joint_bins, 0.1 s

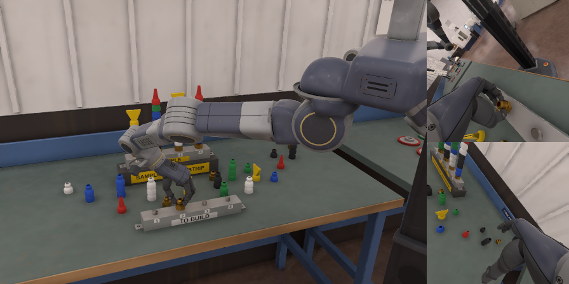R joints 94 60 -64 111 65 -85 2, 407 -418 1106, 0 0 -100, 100 0 0, 96, tips 15 -12 123, 24 105 124, 6 106 125, -10 40 66, -21 39 60. L joints 17 79 -127 26 -30 95 32, 519 183 923, -1 -16 -99, 83 55 -10, 16, tips 17 -28 124, 24 -61 125, 6 -57 124, -10 -43 56, -22 -42 51. Torso joints 686. Base. Camera -221 866 1555, 61 -68 -40, -74 -67 2

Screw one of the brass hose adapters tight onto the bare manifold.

128 128 128 128 128 128 128 255 128 128 128 128 128 128 128 128 128 128 128 128 128 128 128 137 131 130 141 131 115 142 82 127 132 128 128 123 128 128 122 128 128 130 130 128 129 129 128 128 128 128
